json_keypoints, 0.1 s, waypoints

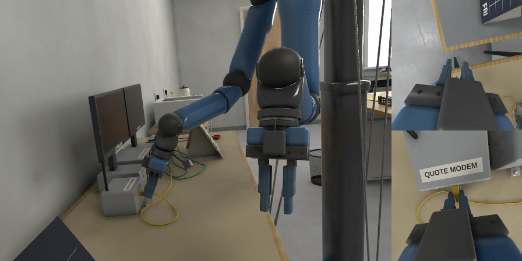R 523 127 43, 40 0 -92, 1 -100 1, 14. L 218 565 184, 13 31 -94, 93 -36 1, 26. Base. Camera 310 1036 411, 5 -98 -20, -100 -4 -9
{"right": {"points": [474.3, 127.7, 153.2, 522.6, 144.1, 43.2, 522.8, 110.4, 43.4]}, "left": {"points": [202.1, 527.4, 296.8, 238.8, 556.4, 184.0, 196.3, 573.1, 183.7]}, "base": [0.0, 0.0, 0.000]}

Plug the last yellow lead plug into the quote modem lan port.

{"right": {"points": [482.2, 127.5, 151.9, 532.6, 137.4, 43.0, 532.6, 117.4, 43.0]}, "left": {"points": [206.5, 527.1, 295.5, 243.0, 556.1, 182.6, 200.4, 572.5, 182.3]}, "base": [0.5, 0.0, 0.000]}
